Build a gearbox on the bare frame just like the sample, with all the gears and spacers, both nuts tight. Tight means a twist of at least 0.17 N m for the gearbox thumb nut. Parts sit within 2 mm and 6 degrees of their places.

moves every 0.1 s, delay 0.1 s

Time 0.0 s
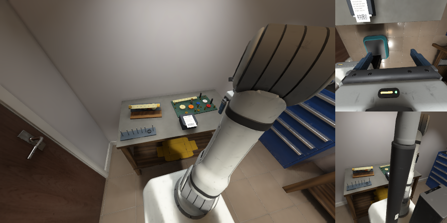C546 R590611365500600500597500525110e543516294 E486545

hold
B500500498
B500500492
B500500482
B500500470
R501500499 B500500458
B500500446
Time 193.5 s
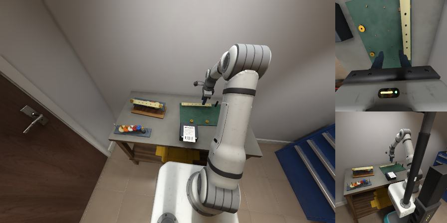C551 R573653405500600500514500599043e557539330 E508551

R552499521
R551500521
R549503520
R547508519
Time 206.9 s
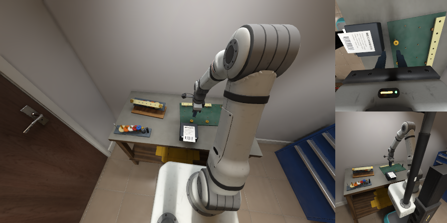C551 R550652373500600499511501599029e546524310 E508551

R555501513
R556501513
R556501513501499500500
R555501513
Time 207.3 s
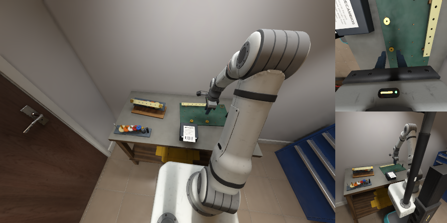C551 R574652379500600500511500599029e556527314 E508551

R555501513
R555500514500500499500
R555501513
R554501513
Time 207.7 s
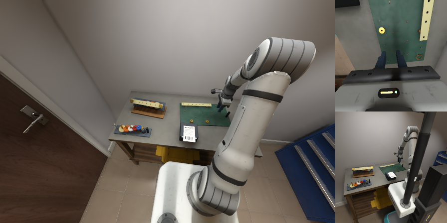C551 R597652384499600500510500599029e567533319 E508551

R553504512
R550510512
R539516509
R522519505
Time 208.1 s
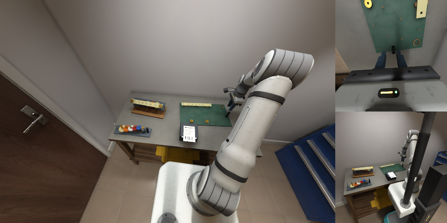C551 R618655389500600500510500599029e579541324 E508551

R509517502
R502512501
R500507500
R500503500
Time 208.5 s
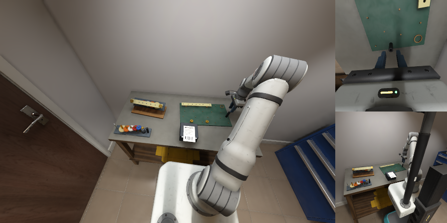C551 R622661390500600500510500600029e584546327 E508551

hold
R500500500
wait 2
R500505500
R500511500
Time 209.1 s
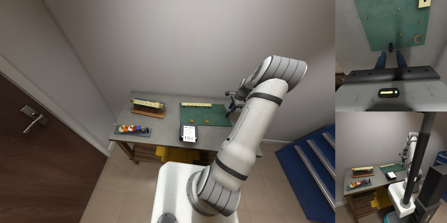C551 R622662390500600500510500599029e584547327 E508551

R500518500
R500522499
R500523499
R500521500
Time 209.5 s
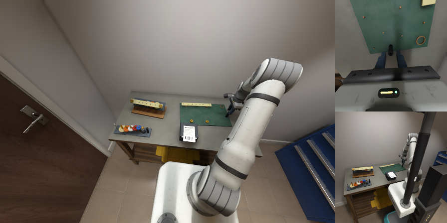C551 R622668390500600500510500599029e585550330 E508551

R500514500
R500508500
hold
hold
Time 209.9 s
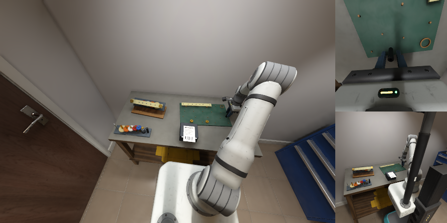C551 R622675390500600500510500599029e587554332 E508551

R500500500
hold
R500500499500500500471
hold
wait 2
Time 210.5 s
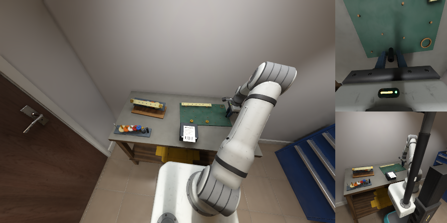C551 R622675390500600500510500599029e587554332 E508551

hold
hold
hold
hold
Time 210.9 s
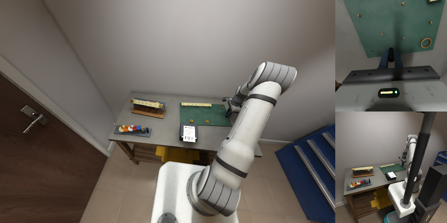C551 R622675390500600500510500599015e587554332 E508551

R500499500
R500496500
R499491500
R495482499
R487474498
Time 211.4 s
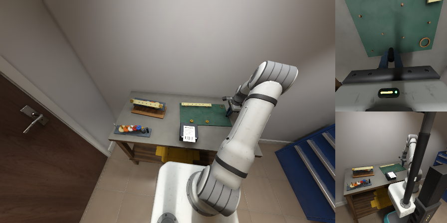C551 R622673390500600500510500599015e586553331 E508551

R472472496
R457476494
R449483493
R446489493
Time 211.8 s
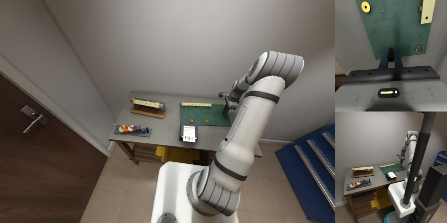C551 R609662388500600500510500599015e578543327 E508551

R445493492
R444495492
R444495492
R444495492
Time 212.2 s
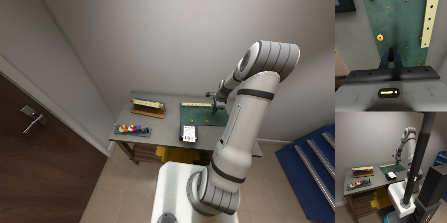C551 R586660385501600500510500599013e566536323 E508551

R444495492
R445495492
R445495492
R445494493
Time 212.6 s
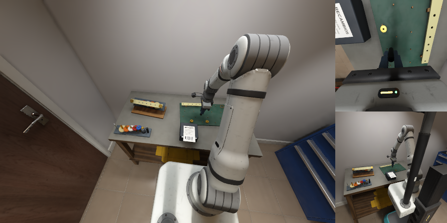C551 R562658382501600500510500599014e554531320 E508551

R444495492
R444495492
R444495492
R445495492
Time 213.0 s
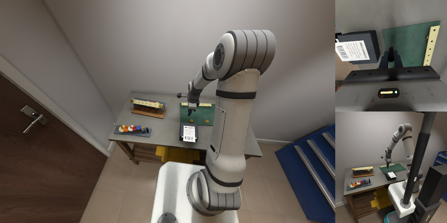C551 R539656378501600500510500599014e543528317 E508551

R445495492
R445495493
R444495493
R444495493
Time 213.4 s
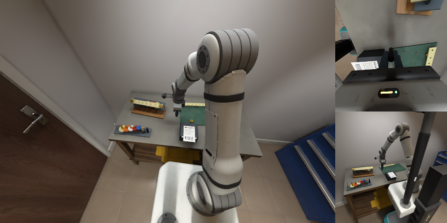C551 R515653375501600500510500599014e532527314 E508551

R444495492
R445495493500501501500
R445495493
R444495493
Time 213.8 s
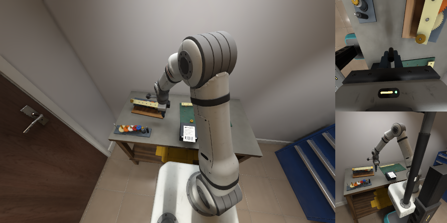C551 R492651372500600500511500599014e522528312 E508551

R444495492
R444495492
R445495493
R445496493499500500500
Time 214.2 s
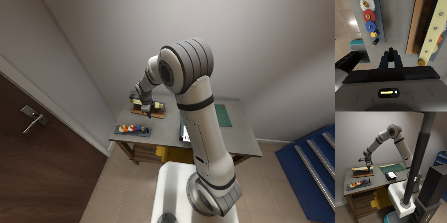C551 R468649369500600500511500599014e511531311 E508551

R444495493
R444495492
R444495492
R445495492
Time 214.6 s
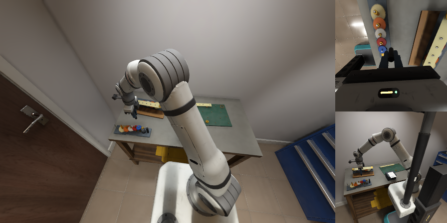C551 R445647365501600500511500599014e500536310 E508551

R444496493
R445496493
R446500493
R452503493
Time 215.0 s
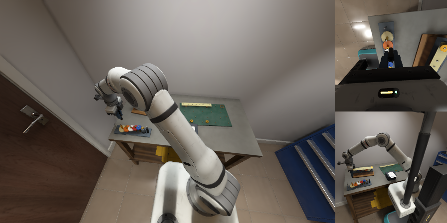C551 R422645362501600500511500599014e487544310 E508551

R470504495
hold
hold
hold
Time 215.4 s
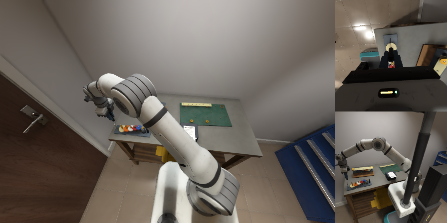C551 R411647361500600500511500599014e480552310 E508551

R494508499
R490514499
R492515499
R497509500
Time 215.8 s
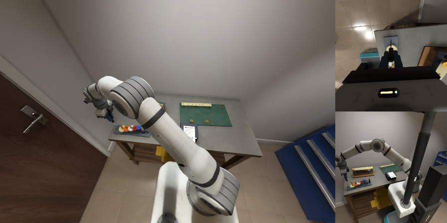C551 R409650360500600499511500599014e478554311 E508551

R501504500
R500502500
R500501500
hold
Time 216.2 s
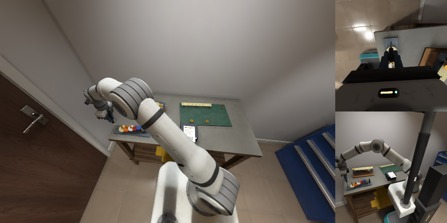C551 R408652360500600500511500599014e477555311 E508551

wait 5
R500501500
R500503500
R500504500
R501505499
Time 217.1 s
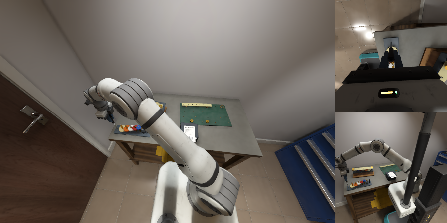C551 R408653360500600500511500599014e477556311 E508551

R501505499
R500504500
hold
R500501500
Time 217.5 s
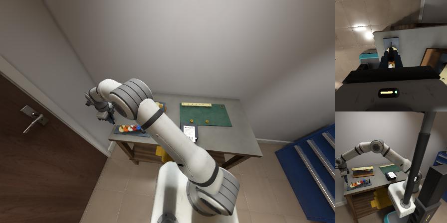C551 R409655360500600500511500599014e476556311 E508551

hold
hold
R500504500
R500510500
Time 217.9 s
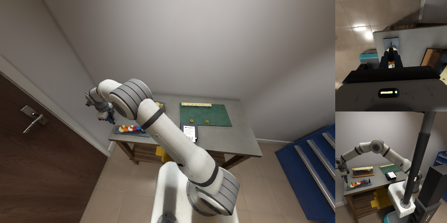C551 R409656360500600500511500599014e476556312 E508551

R500518500
R500524500
R500528500
R500527500
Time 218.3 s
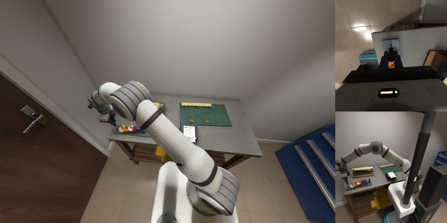C551 R409662360500600499511501599014e475560313 E508551

R500524500
R500519500
R500513500
R500507500
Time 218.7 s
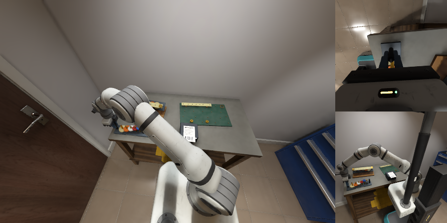C551 R408673360500600499511501599014e472565314 E508551

hold
hold
R500501500500500500531
hold
hold
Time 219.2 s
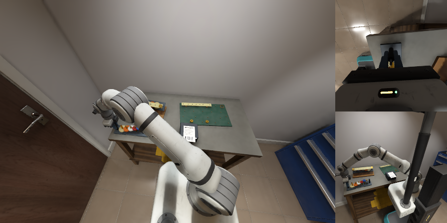C551 R408674360500600500511500599014e472566315 E508551

R500500500
hold
hold
hold
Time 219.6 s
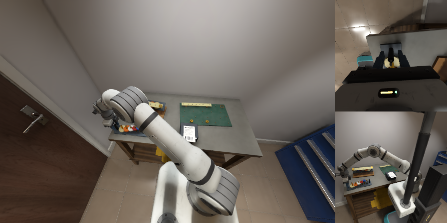C551 R408674360500600500511500599042e472566315 E508551

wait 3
R500498500
R501492500
R501483500
R500468500
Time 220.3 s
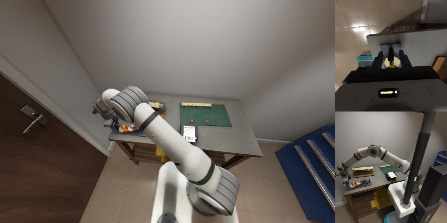C551 R409673360500600500511500599045e472565314 E508551

R499455500
R500447500
R502445500
R509447504
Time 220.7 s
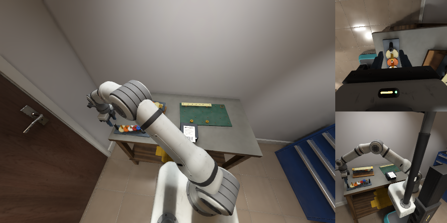C551 R408656360500600500511500599045e476557312 E508551

R520453508
R536470514
R547487518
R553499520
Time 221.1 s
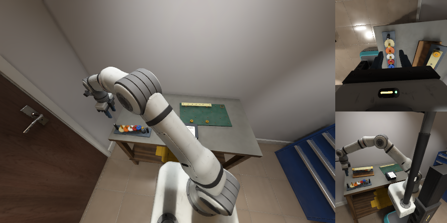C551 R417638363500600500511500599045e485546310 E508551

R554504521500499500500
R554506520
R554507520
R553506521
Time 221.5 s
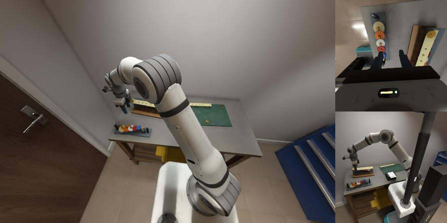C551 R439639372499600500510500599045e497539312 E508551

R553506521500499499500
R554506521
R554507520
R554507520501499500500
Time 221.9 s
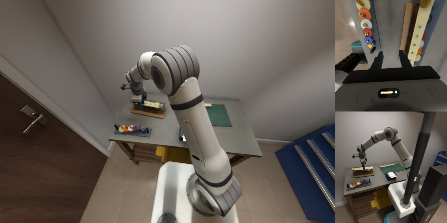C551 R462641381500600500509501600045e507535316 E508551

R553507520
R554506520
R554506521
R553507521500499499500
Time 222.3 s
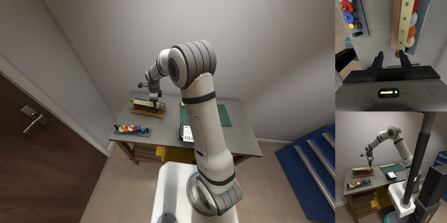C551 R484644389499600500508500600045e517534319 E508551

R553507520
R553507520
R554506521
R554506521500499500500
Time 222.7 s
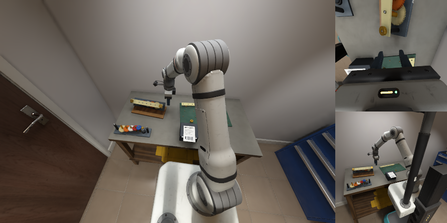C551 R507647398500600500507500600045e527535325 E508551

R553507521
R553507520
R553506520
R554507520500499499500
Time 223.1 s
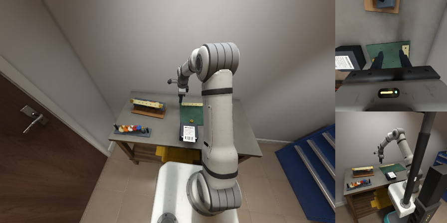C551 R529650407499600500506500600045e537539331 E508551

R554509521
R552512521
R550517519501499500500
R542527515
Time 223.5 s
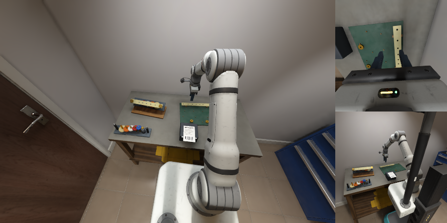C551 R552654416500600499505501600045e548546338 E508551

R531536512
R516536507
R506529502
R500518499
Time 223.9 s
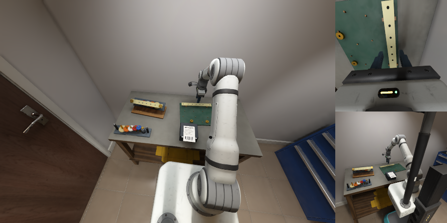C551 R565667421500600500505500600045e555556345 E508551

R499510499
R500505500
R500502500
hold
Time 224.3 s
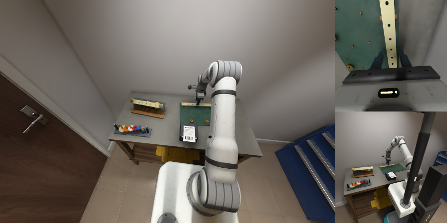C551 R566673421500600500504500600045e555559347 E508551

hold
R500504500
R500510501
R500516501
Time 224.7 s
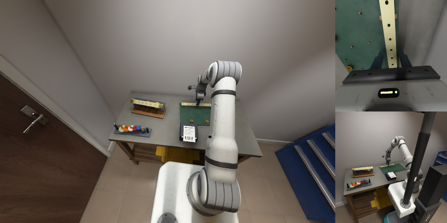C551 R566674421500600500504500600045e556559347 E508551

R500518500
R500514499
R500508500
hold
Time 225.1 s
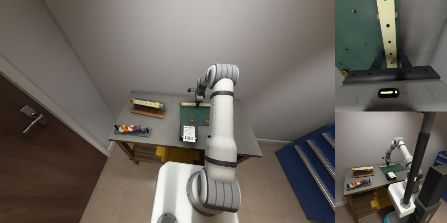C551 R566680421500600500504500600045e556563349 E508551

hold
hold
hold
R500500500500500500460
R500500500500500500460
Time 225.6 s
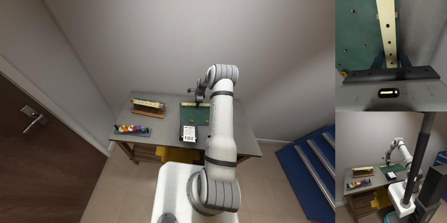C551 R566681421500600500504500600045e556564350 E508551

R500500499500500500460
R500500499500500500467
R500499500
R500496500
